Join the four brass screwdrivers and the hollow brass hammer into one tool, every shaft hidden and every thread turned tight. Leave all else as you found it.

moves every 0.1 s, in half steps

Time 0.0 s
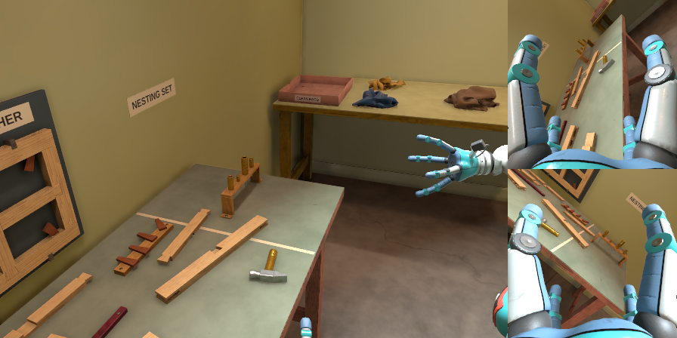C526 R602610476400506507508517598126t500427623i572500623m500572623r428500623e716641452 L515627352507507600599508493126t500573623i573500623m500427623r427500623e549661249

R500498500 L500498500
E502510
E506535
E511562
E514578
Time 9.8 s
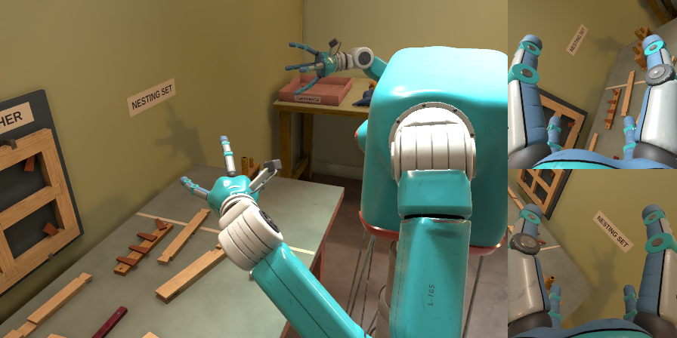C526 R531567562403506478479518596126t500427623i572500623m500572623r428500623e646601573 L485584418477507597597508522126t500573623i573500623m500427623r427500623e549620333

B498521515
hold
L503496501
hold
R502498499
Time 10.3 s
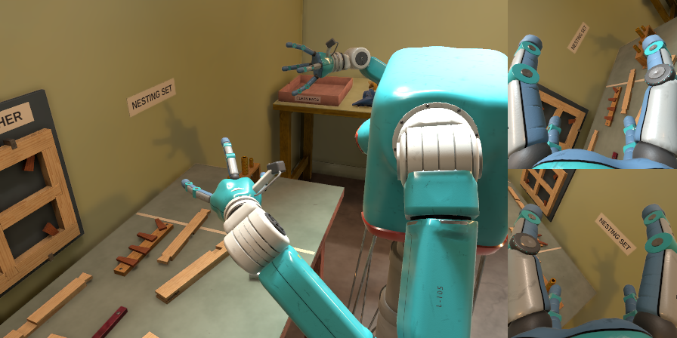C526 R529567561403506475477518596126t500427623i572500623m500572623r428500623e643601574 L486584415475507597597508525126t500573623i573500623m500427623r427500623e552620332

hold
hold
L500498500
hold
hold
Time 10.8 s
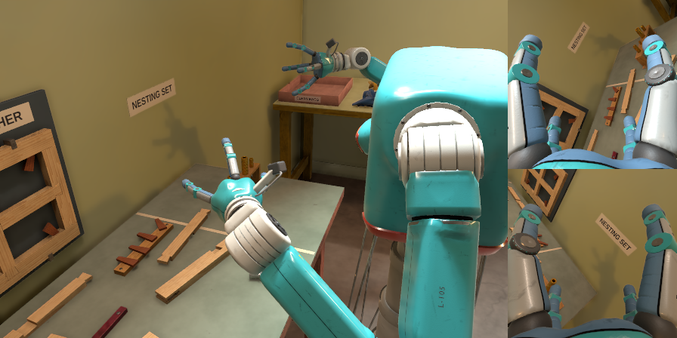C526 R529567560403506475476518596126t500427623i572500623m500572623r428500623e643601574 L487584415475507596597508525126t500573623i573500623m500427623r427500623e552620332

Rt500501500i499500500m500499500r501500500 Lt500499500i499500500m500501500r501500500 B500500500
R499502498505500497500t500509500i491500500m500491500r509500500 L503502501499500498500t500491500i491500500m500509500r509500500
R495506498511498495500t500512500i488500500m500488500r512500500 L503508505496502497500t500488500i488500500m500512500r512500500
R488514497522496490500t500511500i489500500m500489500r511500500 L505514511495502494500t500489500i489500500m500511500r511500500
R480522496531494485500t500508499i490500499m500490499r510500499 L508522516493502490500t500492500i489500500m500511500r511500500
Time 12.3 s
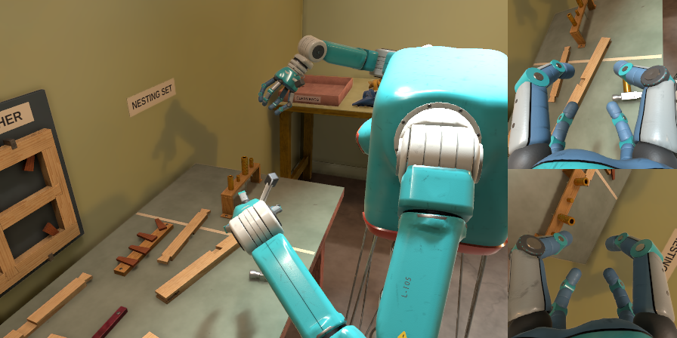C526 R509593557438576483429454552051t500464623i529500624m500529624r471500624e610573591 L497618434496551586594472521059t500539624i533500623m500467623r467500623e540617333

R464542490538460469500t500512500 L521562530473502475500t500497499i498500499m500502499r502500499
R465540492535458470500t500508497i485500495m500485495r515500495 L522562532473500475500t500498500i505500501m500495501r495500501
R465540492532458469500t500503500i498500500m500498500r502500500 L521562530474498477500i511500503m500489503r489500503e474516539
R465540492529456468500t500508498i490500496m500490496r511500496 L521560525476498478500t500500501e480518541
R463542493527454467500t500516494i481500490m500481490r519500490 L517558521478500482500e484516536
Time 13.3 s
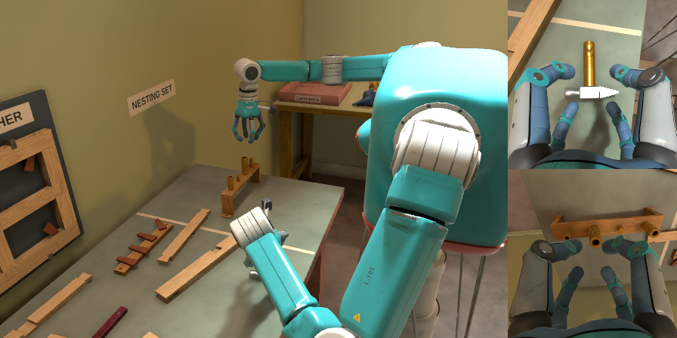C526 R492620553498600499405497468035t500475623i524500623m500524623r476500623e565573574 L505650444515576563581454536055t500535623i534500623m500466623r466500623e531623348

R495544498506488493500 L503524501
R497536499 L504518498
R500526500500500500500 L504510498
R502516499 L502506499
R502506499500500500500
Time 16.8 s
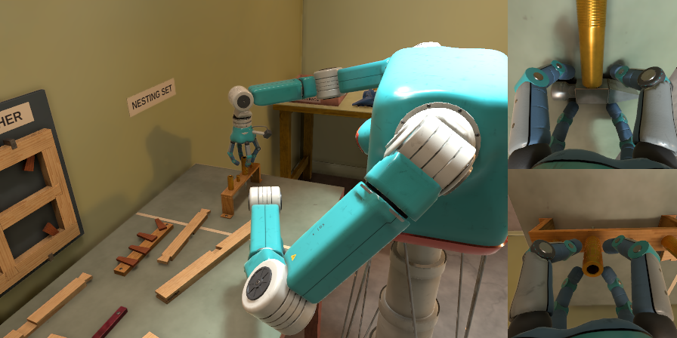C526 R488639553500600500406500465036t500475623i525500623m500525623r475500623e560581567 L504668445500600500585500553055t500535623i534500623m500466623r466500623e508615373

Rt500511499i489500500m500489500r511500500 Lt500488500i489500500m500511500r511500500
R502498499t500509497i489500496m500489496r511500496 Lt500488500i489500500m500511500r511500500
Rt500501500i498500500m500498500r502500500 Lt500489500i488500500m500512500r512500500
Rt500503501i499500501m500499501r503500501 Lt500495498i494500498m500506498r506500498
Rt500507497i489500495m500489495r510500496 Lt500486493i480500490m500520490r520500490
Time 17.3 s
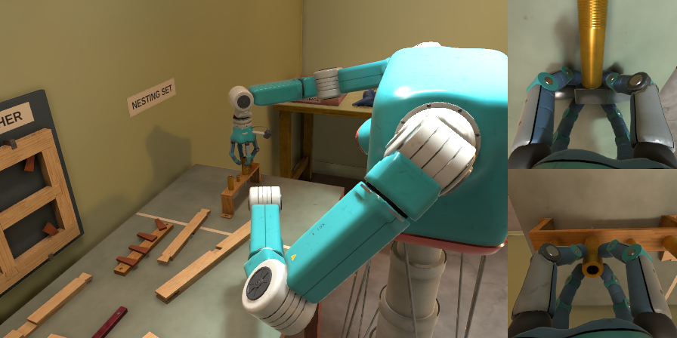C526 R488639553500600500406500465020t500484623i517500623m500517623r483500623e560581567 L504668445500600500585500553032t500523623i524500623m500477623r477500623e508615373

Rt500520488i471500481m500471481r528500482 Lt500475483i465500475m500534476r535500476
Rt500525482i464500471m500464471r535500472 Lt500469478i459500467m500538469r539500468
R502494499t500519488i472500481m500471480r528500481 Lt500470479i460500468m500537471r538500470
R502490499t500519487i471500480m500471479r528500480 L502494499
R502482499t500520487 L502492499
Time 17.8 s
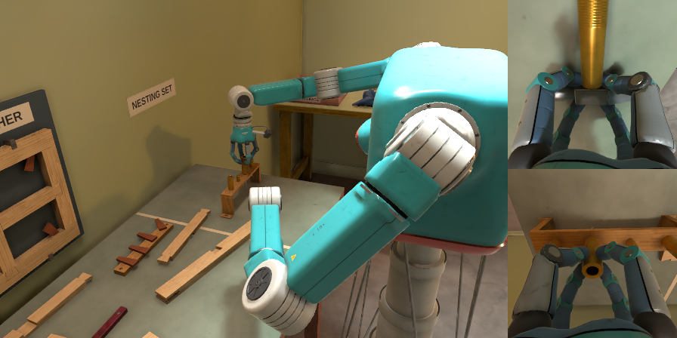C526 R488639553500600500406500465015t500486621i514500621m500514621r486500621e560581567 L504668445500600500585500553027t500521622i522500622m500480621r479500621e508615373

R502466499i471500479 L500490500t500471480
R502450499 L500488500
R502436499t500521486i469500477m500469477r530500478 L502484499
R502430499t500524483i466500472m500466472r533500473 L502478499
R501430497498494501500t500526479i463500467m500463467r536500468 L502472499
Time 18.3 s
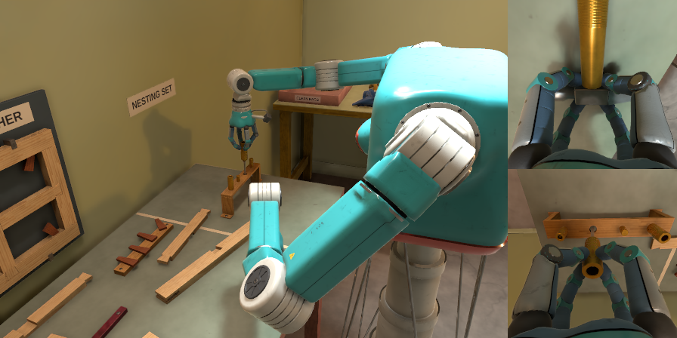C526 R489624553500600500406500465014t500486621i514500621m500514621r486500621e560575569 L504664445500600500585500553027t500521622i522500622m500480621r479500621e507614373

R503436492496486502500t500527478i462500465m500462465r537500466 L503470501
R507450481493468503500 L503468501
R509466473487448506500t500527479 L500466500
R510474466485436511500 L498466501504500498500
R512480461486430513500 L497468504506500499500
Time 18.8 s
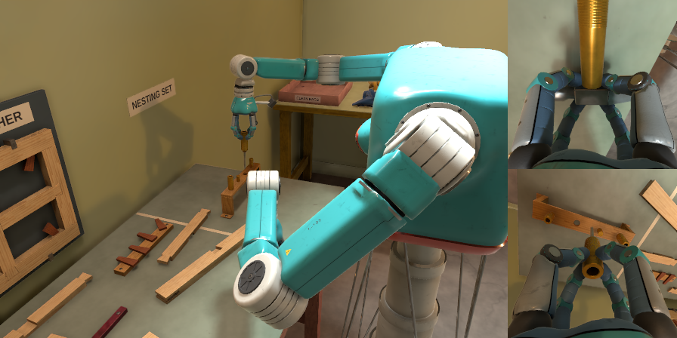C526 R490614546495599490430489429014t500487621i514500621m500514621r486500621e562572572 L504657446501600501585499553027t500521622i522500622m500480621r479500621e505612373

R514480460485428516500 L494472505511500499500
R514482460486428518500e517504512 L488476508514502498500
R512482461488428521500e514502511 L485480511518502496500
R512482461489428523500e513506509 L485484514520504495500
R514480460489428528500e515512508 L480486514522504496500i460501468m501537471r538501470
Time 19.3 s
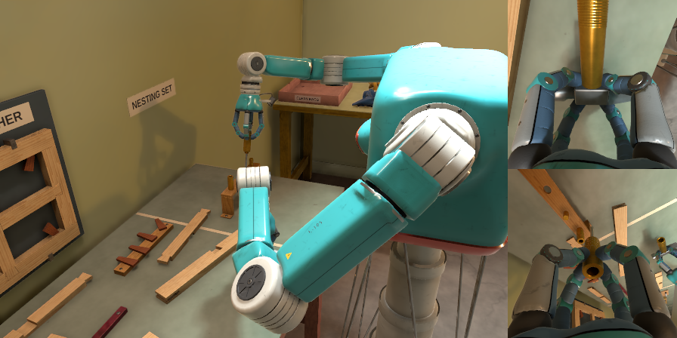C526 R493610535489596473494473404014t500487621i514500621m500514621r486500621e565573575 L500652449504599517586488550027t500521622i522500622m500480621r479500621e504611370

R514480460490430529500e514514507 L478488515525502497500i460501468m501537471r538501470
R512480461490430531500e512510506 L479488517527502496500i460501468m501537471r538501470
R512482461493432532500 L481488516524504495500i460501468m501537471r538501470
R512482461494434534500 L480486514524504495500i460501468m501537471r538501470
R512482461494434538500 L480488514525504497500i460502468m501537471r538502470
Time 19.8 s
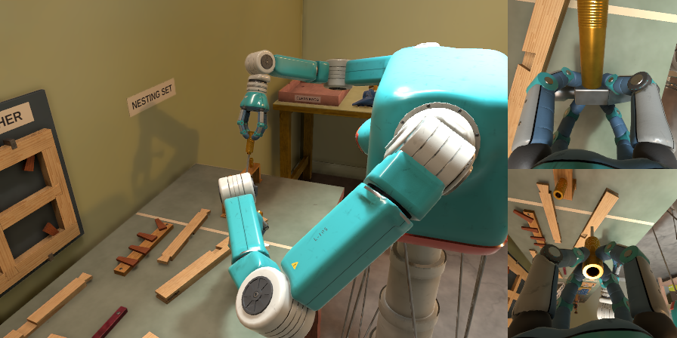C526 R496606525484590459555474421014t500487621i514500621m500514621r486500621e569577576 L494650454509593537586474544027t500521622i522500622m500480621r479500621e506611364

R512482461495434540500 L479488517525502497500i460502468m501537471r538502470
R514482460496436542500 L479488517525502497500i460502468m501537471r538502470e514512493
R514482460497438544500 L481488516525504497500i460502468m501537471r538502470
R512482461497440546500 L481488516525502497500i460502468m501537471r538502470
R512482461496442548500 L483488515522502496500i460502468m501537471r538502470
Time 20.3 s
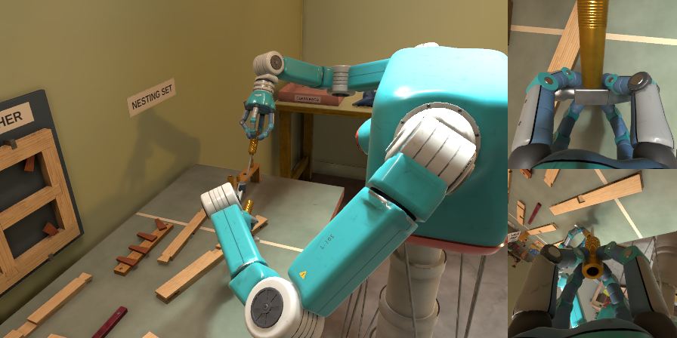C526 R499601513478579443596508474014t500487621i514500621m500514621r486500621e572582576 L488647460513580559586461533027t500521622i522500622m500480621r479500621e509614362

R512482461497444550500 L485490514521502497500i460502468m501537471r538502470
R511488462500450547500 L485490511519502498500i460502468m502537471r538502470
R507498463501460539500 L490492507515502499500i460502468m502537471r538502470
R502512468501474526500 L494492505509500500500i460502468m502537471r538502470
R499522474500488513500 L497494504506500499500i460502467m502536471r538502469
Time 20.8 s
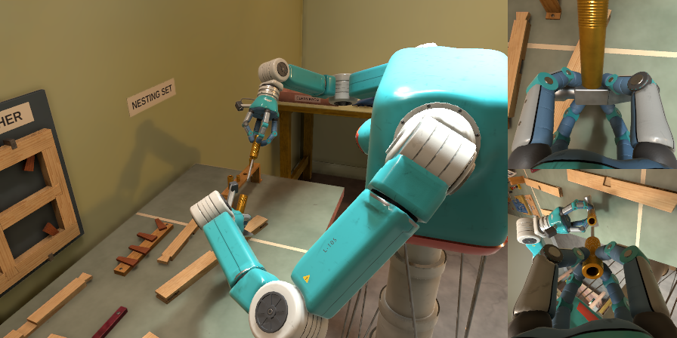C526 R500602504474571435591541509014t500487621i514500621m500514621r486500621e573589574 L484645463515571569586456526027t500521622i522500622m500480621r479500621e511615362

R498522481500496504500 Li460502467m502536471r538502469
R500516487 Li460502467m502536471r538502469
R499506494500500500500 Li460502467m502536471r538502469
Li460502468m502536472r537502470
Li460502467m502536472r537502470
Li460502467m502536472r537502470
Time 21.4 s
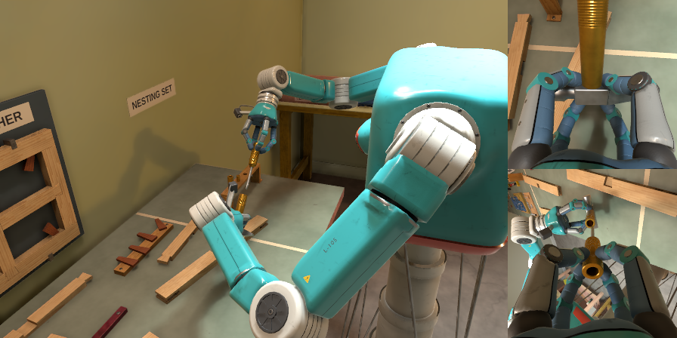C526 R499605501474571434590542510014t500487621i514500621m500514621r486500621e572591572 L484646463516570569586455526027t500521622i522500622m500480621r479500621e511615362

Li460502467m502536472r537502470
R500496496 Li460502467m502536472r537502470
R496500491 Li460502467m502536472r537502470
R493504486 Li460502467m502536472r537502470
R494506483 Li460502467m502536472r537503470
R496508482t500526480 Li460502467m502536472r537503470
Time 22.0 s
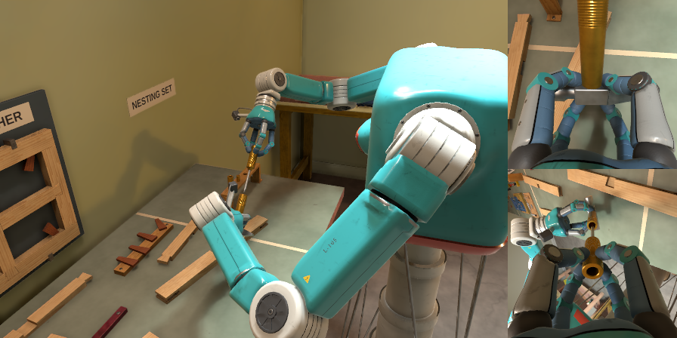C526 R498607499474571434590542510014t500487621i514500621m500514621r486500621e570592570 L484645463516570569586455526027t500521622i522500622m500480621r479500621e511615362

R499512480 Li460502467m502536472r537503470
R497520475 Li460502467m502536472r537503470
R493526472 Li460502466m502536472r537503470
R491528471 Li460503466m502536472r537503470
R491528471 Li460503466m502536472r537503470
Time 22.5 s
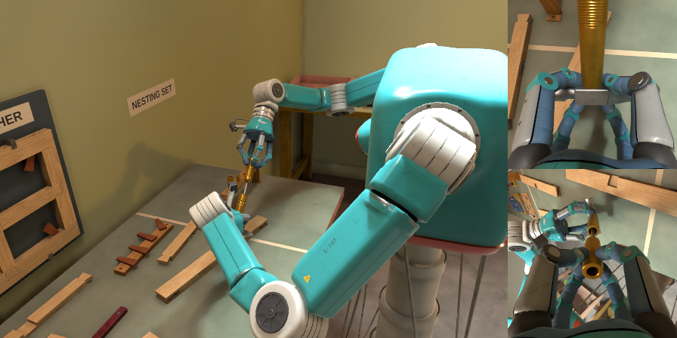C526 R495614492474571434590542510014t500487621i514500621m500514621r486500621e568596566 L484645463516570569586455526027t500521622i522500622m500480621r479500621e511615362

R492524473 Li460503466m502536472r537503470
R492520479 Li460503466m502536472r537503470
R498510486 Li460503466m502536472r537503470
R499502494 Li460503466m502536473r537503470
R501498497 Li460503466m502536473r537503470
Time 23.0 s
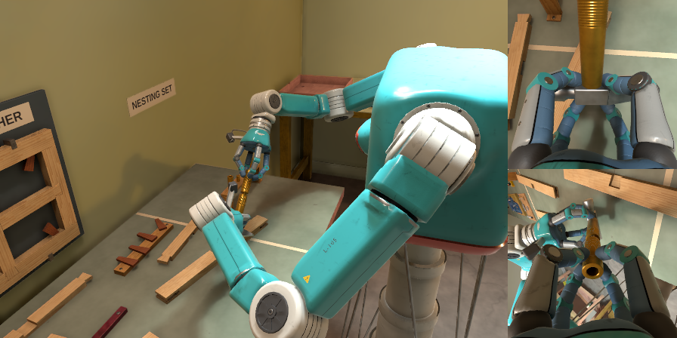C526 R493619487474571434590542510014t500487621i514500621m500514621r486500621e566598562 L484645463516570569586455526027t500521622i522500622m500480621r479500621e511615362

Li460503467m502536473r537503470
Li460503467m502536473r537503470
Li460503467m502536473r537503470
Li460503467m502536473r537503470
R502498499497508493500 Li460503467m502536473r537503470
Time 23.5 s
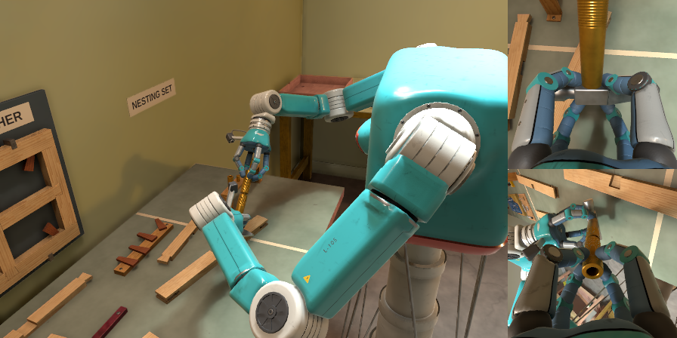C526 R493619487474571434590542510014t500487621i514500621m500514621r486500621e566598562 L484645463516570569586455526027t500521622i522500622m500480621r479500621e511615362

R501498497494518483500 Li460503467m502535473r537503470
R503498496487534468500 Li460503467m503535473r537503470
R504496498483548455500 Li460503467m503535473r537503471
R504498498479558446500 Li460503467m503535473r537503470
R502498499476564441500 Li460503467m503535473r537503470
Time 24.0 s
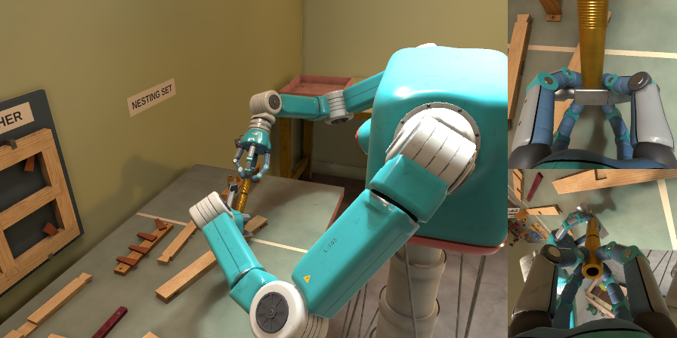C526 R493619487474571434596509472014t500487621i514500621m500514621r486500621e566600561 L484646463516570569586455526027t500521622i522500622m500480621r479500621e511615362

R501498497477566438500 Li460503467m503535473r537503470
R501496497477566438500 Li460503467m503535473r537503471
R504496498476566441500 Li460503467m503535473r537503471
R504498498475568439500 Li460503467m503535473r537503470
R501498497477568438500 Li460503467m503535473r537503470
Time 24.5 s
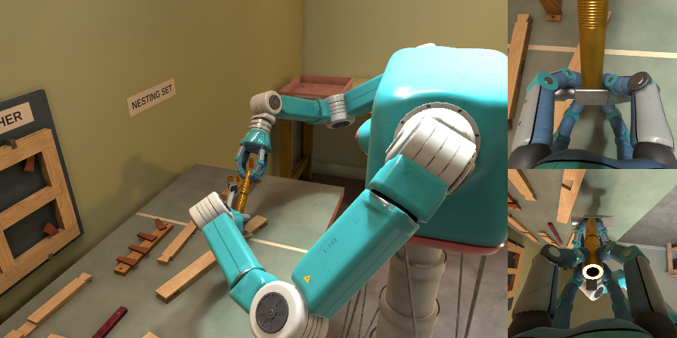C526 R493619487474571434550451428014t500487621i514500621m500514621r486500621e566603559 L484646463516570569586455526027t500520622i522500622m500480621r479500621e511615362

R501498497477566438500 Li460503467m503535473r537503470
R502496499475566439500 Li460503466m503535474r537503471
R502498499475566439500 Li460503467m503535474r537503471
R503498496475566439500 Li460503467m503535474r537504471
R503498496477566438500 Li459503466m503535474r537504471
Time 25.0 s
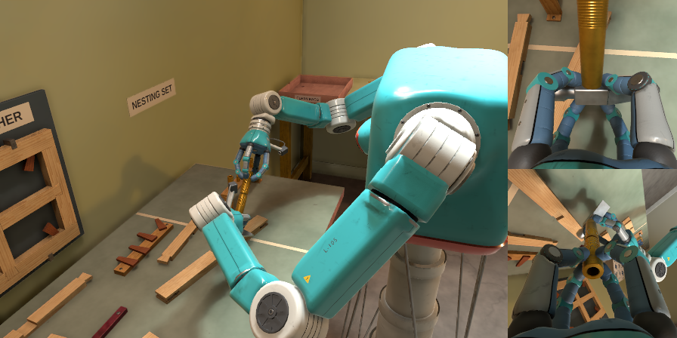C526 R493619487474571434475429434014t500487621i514500621m500514621r486500621e567606556 L484646463516570570586455526027t500520622i522500622m500480621r479500621e511615362

R501496497477566438500 Li460503467m503535474r537504471
R502496499475566439500 Li460503467m503535474r537504471
R501498497475566439500 Li460503466m503535474r537504471
R501498497477566438500 Li460503466m503535474r537504471
R502498499477566438500 Li459503465m503535474r537504471
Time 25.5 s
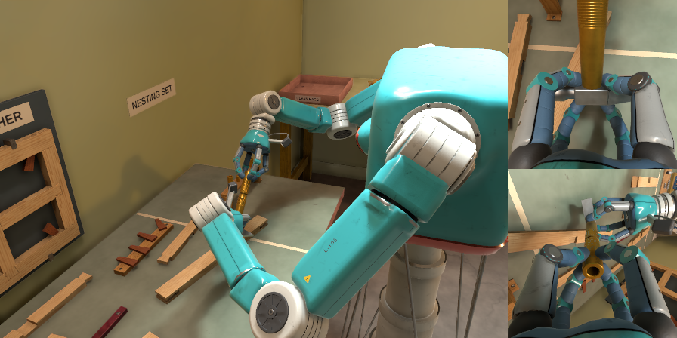C526 R493619487475571434409460492014t500487621i514500621m500514621r486500621e567609553 L484646462516570570586455526027t500520622i522500622m500480621r479500621e511615362

R504498498477566438500 Li460503466m503535474r537504471
R504498498476566441500 Li460503467m503535474r537504471
R501496497476566441500 Li460503467m503535474r537504471
R501496497477568438500 Li460504467m503535474r537504471
R501498497477568438500 Li459503465m503535474r536504471
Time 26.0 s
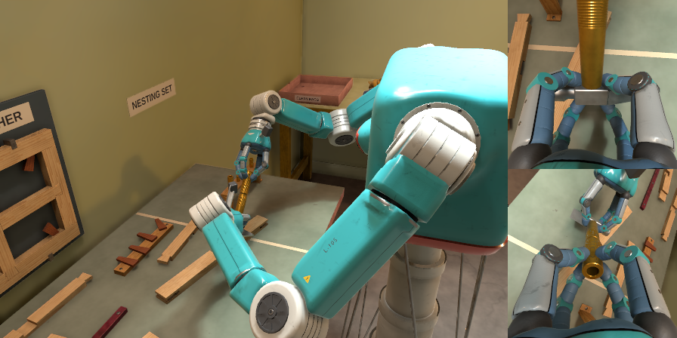C526 R493619487474571434413513548014t500487621i514500621m500514621r486500621e568612548 L484646463516570569586455526027t500520622i522500622m500480621r479500621e511615362

R501498497475566439500t500526481m499462464 Li460504466m503535474r536504471
R502498499475566439500 Li460504466m503535474r536504471
R502496499475566439500 Lt501472480i460504467m503535474r536504471
R504496498477566438500 Lt501472480i460504466m503535474r536504471
R503498496477566438500 Lt501472480i460504466m503535474r536504471
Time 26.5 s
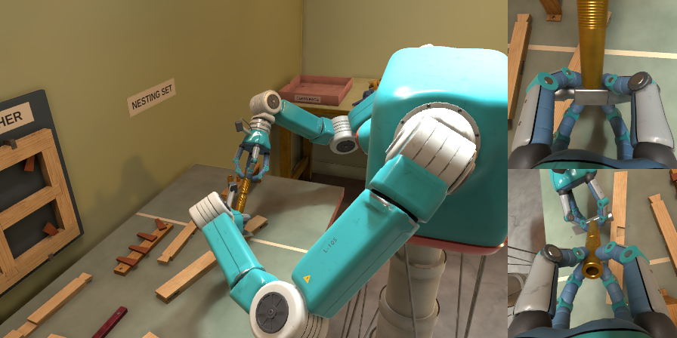C526 R493619487474571434478562575014t500487621i514500621m500514621r486500621e568616542 L484646463516570569586455526027t500520622i522500622m500480621r479500621e511615362

R501498497475568439500 Li460504466m503534474r536504471
R502498499475566439500 Li460504466m503534474r536504471
R501498497478560444500 Li460504466m503534474r536504471
R501498497488536466500 Lt501472481i460504467m503534475r536504472
Lt501472481i460504467m503534475r536504472
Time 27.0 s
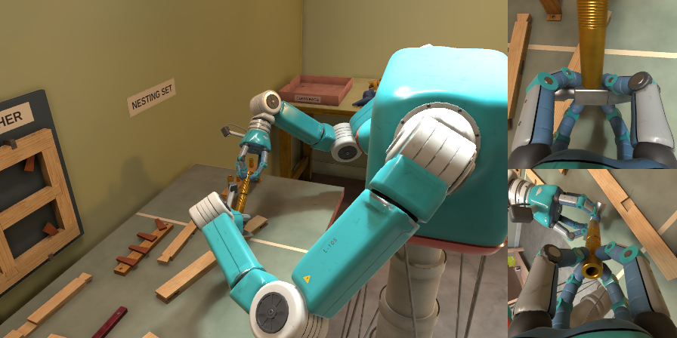C526 R493619486474571434554567551014t500487621i514500621m500514621r486500621e568619536 L484646462516570569586455526027t500520621i522500622m500480621r479500621e511615362

Lt501472481i460504467m503534475r536504472
Lt501472481i460504467m504534475r536504472
Rt500519488i470500478m499470478r529500479 Lt501472481i460504467m504534475r536504472
R502498499502496504500t500506497i490500495m500490495r510500495 Lt501472481i460504467m504534475r536504472
R502498499503490510500t500499500i501500500m500501500r499500500 Lt501472481i460504467m504534475r536504472
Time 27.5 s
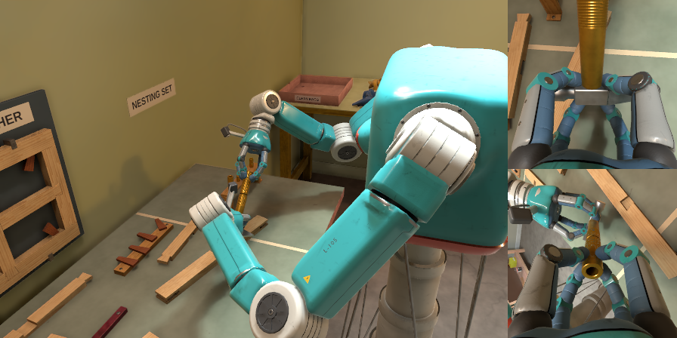C526 R493619487474571434555566551015t500486621i514500621m500515621r486500621e568619536 L484646462516570569586455526027t500520621i522500622m500480621r479500621e511615362

R503498496507478519500t500498500i502500500m500502500r498500500 Lt501472481i460504467m504534475r536504472
R504498498513466532500t500497500i502500500m500502500r497500500 Lt501472481i460504467m504534475r536504472
R502498499520446550500t500496500i504500500m500504500r496500500 Lt501472481i460504467m504534475r536504472
R503496501524432564500t500492501i508500501m500507501r493500501 Lt501472481i460504467m504534475r536504472
R501496502526426568500i508500501m500508501r493500501 Lt501472481i460504466m504534475r536505472
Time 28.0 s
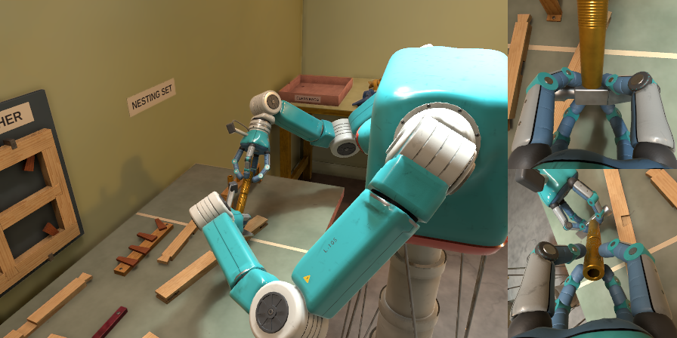C526 R493619486474571434504569573027t500480622i520500622m500520622r480500622e568617541 L484646463516570569586455526027t500521621i522500622m500480621r479500621e511615362

R503496501526426569500i505500501m500505501 Lt501472481i460504466m504534475r536505472
R503496501526426569500t500498501r497500501 Lt501472481i460504466m504534475r536505472
R503496501526426569500 Lt501472481i460504466m504534475r536505472
R503496501526424569500 Lt501472481i460504466m504534475r536505472
R503496501526424569500r499500500 Lt501472481i460504466m504534475r536505472
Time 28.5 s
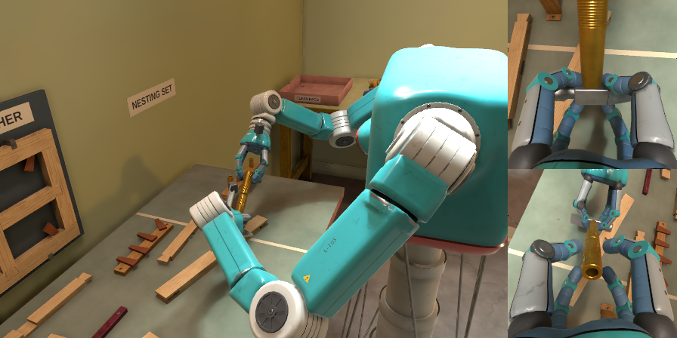C526 R493619487474571434421524557036t500475623i525500623m500525623r475500623e568613548 L484646463516571569586456526027t500521621i522500622m500480621r479500621e511615362

R503496501526426569500 Lt501472481i460504466m504534475r536505472
R503496501526426569500 Lt501472481i460504466m504534475r536505472
R503498501526426568500 Lt501472481i460504466m504534475r536505472
R502498499526426568500 Lt501472481i460504466m504534475r536505472
R502498499526426569500 Lt501472481i460504466m504534476r536505472
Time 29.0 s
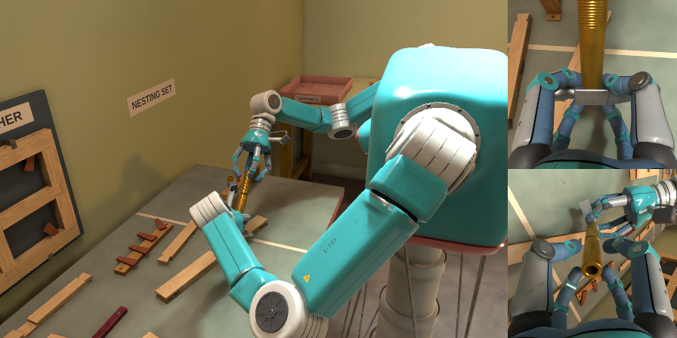C526 R493619487474571434410458490036t500475623i525500623m500525623r475500623e567608554 L484646463516571569586456526027t500521621i522500622m500480621r479500621e511615362

R502496499527424571500 Lt501472481i460504466m504534476r536505472
R502496499528426569500 Lt501472481i460504466m504534476r536505472
R502498499526426569500 Lt501472481i460504466m504534476r536505472
R503498501526426569500 Lt501472481i460504466m504533476r536505472
R503498501526426569500 Lt501472481i460504466m504533476r536505472
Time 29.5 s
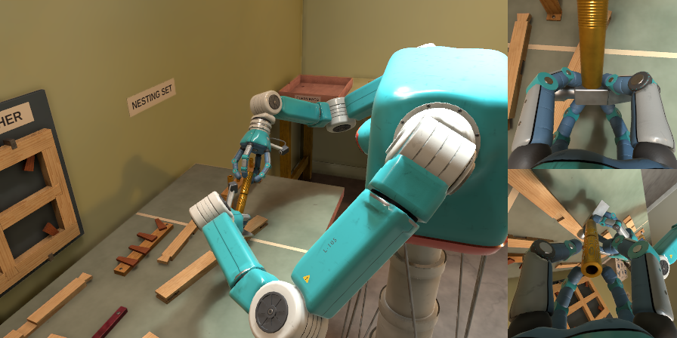C526 R493619487474571434472429435036t500475623i525500623m500525623r475500623e567604558 L484646463516571569586456526027t500521621i522500622m500480621r479500621e511615362

R502496499526426569500 Lt501472481i460504466m504533476r536505472
R502496499526426569500 Lt501472481i460504466m504533476r536505472
R502496499528426569500 Lt501472481i460505466m504533476r536505472
R502498499528426569500 Lt501472481i460505466m504533476r536505472
R504498498526424569500 Lt501472481i460505466m504533476r536505472
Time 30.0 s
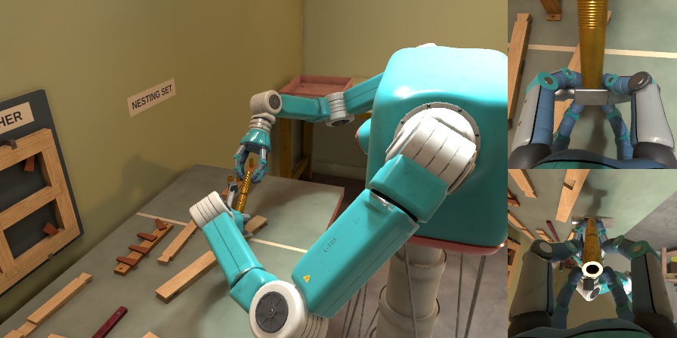C526 R493619487474571435569466436036t500475623i525500623m500525623r475500623e566601561 L484646463516571569586456526027t500521621i522500622m500480621r479500621e511615362

R504496498526424569500 Lt501472481i460505466m504533476r536505472
R503496501526426569500 Lt501472481i460505466m504533476r536505472
R503496501526426569500 Lt501472481i460505465m504533476r536505472
R502498499526426569500 Lt501472481i460505465m504533476r536505472
R502498499523432562500 Lt501472481i460505465m504533476r536505472
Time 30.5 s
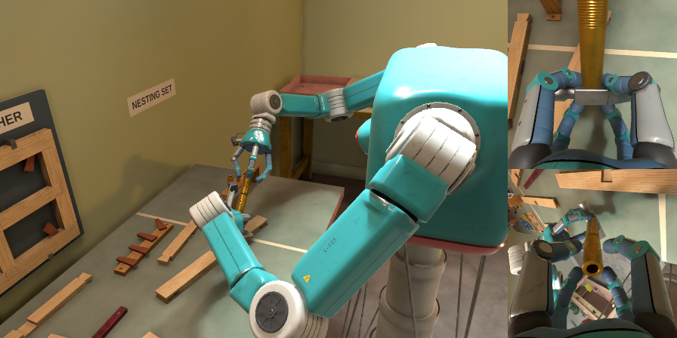C526 R494619487474571434594533498036t500475623i525500623m500525623r475500623e566598563 L484646463516571569586456526027t500521621i522500622m500480621r479500621e511615362

R502496499515460537500 Lt501472481i460505465m505533476r535505472
R502496499506486513500 Lt501472481i460505465m505533476r535505472
Lt501472481i460505465m505533476r535505472
Lt501472481i460505465m505533476r535506472
R502498499t500505500i495500500m500495500r505500500 Lt501472481i460505465m505533476r535506472
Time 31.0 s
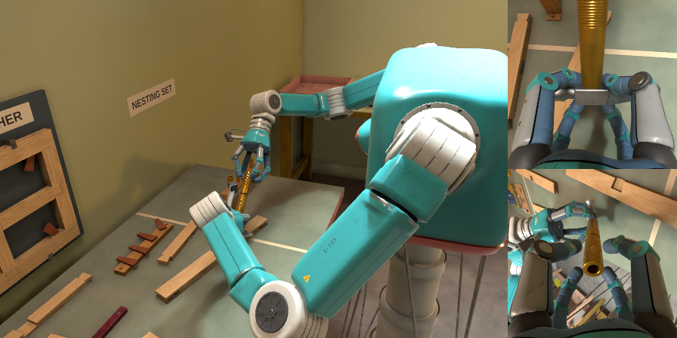C526 R493619487475571434586547518036t500475623i525500623m500525623r475500623e565597563 L484646463516571569586456526027t500521621i522500622m500480621r479500621e511615362

R502498499499504498500t500512500i488500500m500489500r512500500 Lt501472482i460505466m505533477r535506473
R502498499497508495500i489500500m500489500 Lt501472482i460505466m505533477r535506473
R502498499495512489500t500507497i491500496m500491496r509500496 Lt501472482i460505466m505533477r535506473
R502498499492522479500t500513493i481500489m500481490r518500490 Lt501472481i460505465m505533476r535506472
R502498499485544459500t500515491i479500487m500479487r519500488 Lt501472481i460505465m505533476r535506472
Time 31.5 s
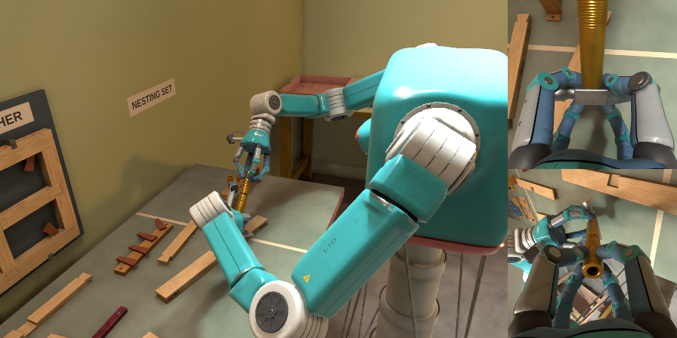C526 R493619487474571434592539507017t500485622i516500622m500516622r485500622e566597563 L484646463516570569586456526027t500521622i522500622m500480621r479500621e511615362

R502498499476566441500m500480489 Lt501472482i460505466m505533477r535506473
R502498499474576431500r518500490 Lt501472481i460505465m505533477r535506473
R502496499473576429500 Lt501472481i460505465m505533477r535506473
R502496499473576429500e503518488 Lt501472481i460505465m505532477r535506473
R502496499473576429500 Lt501472481i460505465m505532477r535506473
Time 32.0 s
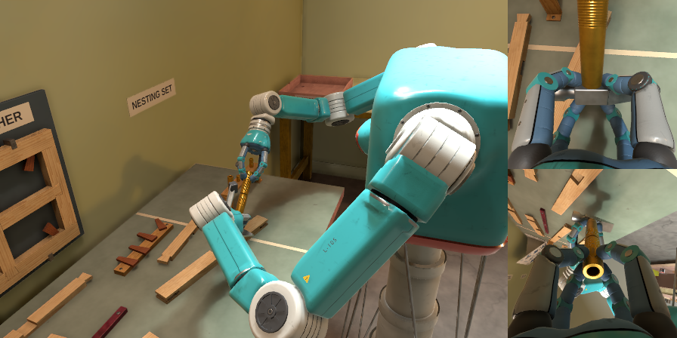C526 R493620487474571434572468438016t500486622i515500622m500515622r486500621e566601560 L484646463516571569586456526027t500521622i522500622m500480621r479500621e511615363

R502496499473578429500 Lt501472481i460505465m505532477r535506473
R502496499473578429500 Lt501472481i460505465m505532477r535506473
R504496498473576429500 Lt501472482i460505465m505532477r535506473
R504496498473576429500 Lt501472482i460505465m505532477r535506473
R502498499473576429500 Lt501472481i460505465m505532477r535506473
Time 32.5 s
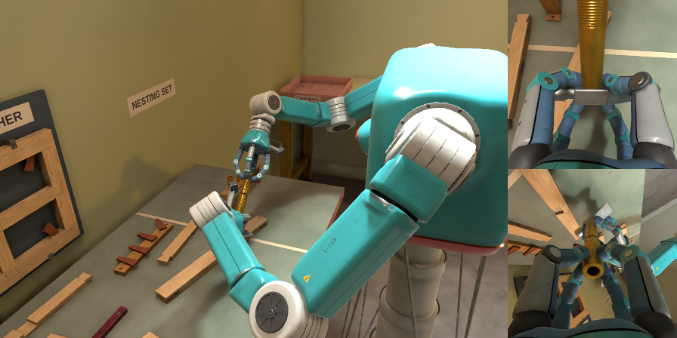C526 R493619487474571434482430431016t500486622i515500622m500515622r486500621e567604558 L484646463516570569586456526027t500521622i522500622m500480621r479500621e511615362

R502496499474576431500 Lt501472481i460505465m505532477r535506473
R502496499473578429500 Lt501472481i460505465m505532477r535506473
R502496499473578429500 Lt501472481i460505465m505532477r535506473
R502496499473576429500 Lt501472481i460505465m505532477r535506473
R502496499473576429500 Lt501472482i460505465m505532478r535506473
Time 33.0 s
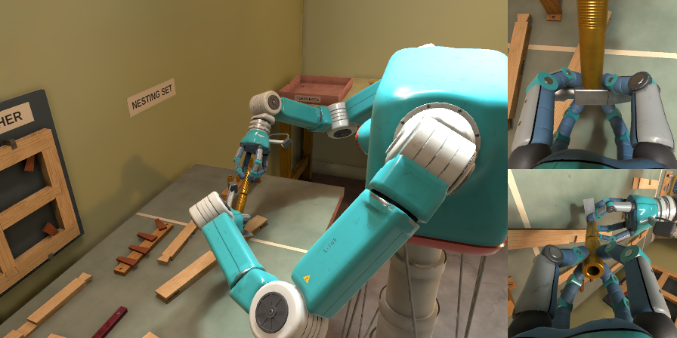C526 R493619487474571434410458490016t500486622i515500622m500515622r486500621e567608554 L484646463516570569586455526027t500521622i522500622m500480621r479500621e511615362

R502498499473576429500 Lt501472482i460505465m505532478r535506473
R502496499473578429500 Lt501472482i460505465m505532478r535506473
R502496499473578429500 Lt501472482i460505465m505532478r535506473
R502496499473578429500 Lt501472482i460505465m505532478r535506474
R502496499473576429500 Lt501472482i460505465m505532478r535506473
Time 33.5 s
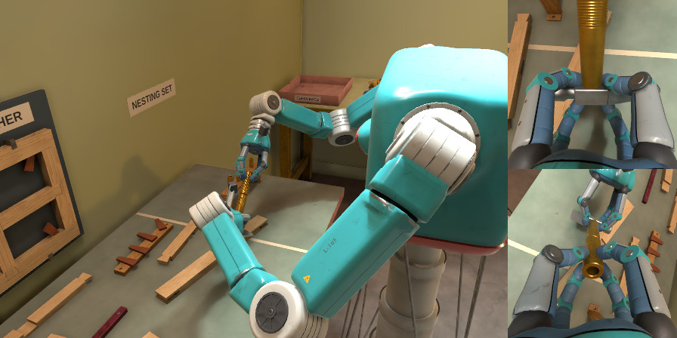C526 R493620487475571434424527559016t500486622i515500622m500515622r486500621e568612549 L484646463516570569586455526027t500521622i522500622m500480621r479500621e511615362

R502496499473578429500i480499489m501480489r517499491 Lt501472482i459505464m505532478r535506473
R502498499473578429500 Lt501472482i460505465m505532478r535507473
R502496499474576431500 Lt501472482i460505465m506532478r535507474
R502496499473576429500 Lt501472482i460506465m506532478r535507474
R502496499476570436500 Lt501472482i460506465m506532478r535507474
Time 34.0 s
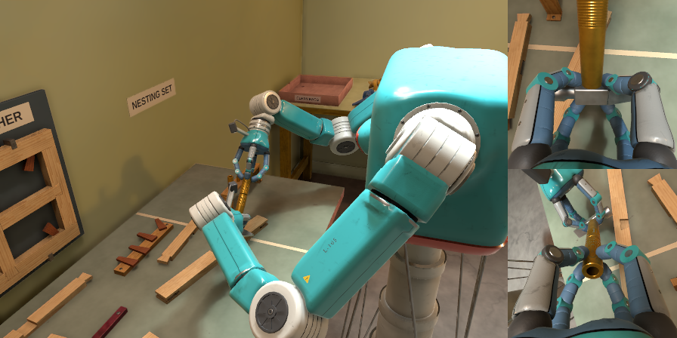C526 R493619487475571434510570571016t500486622i515500622m500515622r486500622e568616542 L484646463516570569586455526027t500521622i522500622m500480621r479500621e511615362

R502496499486542462500 Lt501472482i460505464m506532478r535507473
R502496499494514487500 Lt501472482i460506465m506532478r535507473
Lt501472482i460506465m506532478r535507474
Lt501472482i460506465m506532478r535507474
R502498499501500502500t500510495i486499493m501486493r513499494 Lt501472482i460506465m506532478r534507474
R502498499502496504500t500503498i496500498m500496498r504500498 Lt501472482i460506465m506531479r534507474
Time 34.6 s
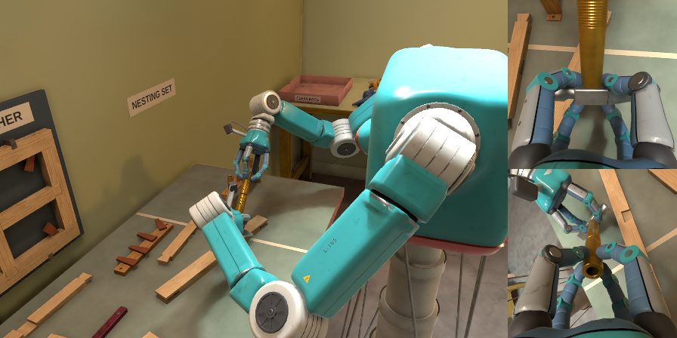C526 R493619487475571434526571566016t500486622i515500622m500515622r486500622e568618540 L484646463516570569586455526027t500521622i522500622m500480621r479500621e511615362

R503496501504490509500t500499500i501500500m500501500r499500500 Lt501472482i459506464m506531478r534507474
R502496499508478521500t500498500i502500500m500502500r498500500 Lt501472482i459506464m506531479r534507474
R502496499512464534500t500497500i503500500m500503500r497500500 Lt501472482i460506465m506531479r534507474
R502498499520446550500t500495500i504500500m500504500r496500500 Lt501472482i460506465m506531479r534507474
R504498498526432563500t500494500i506500500m500506500r493500500 Lt501472482i460506465m506531479r534507474
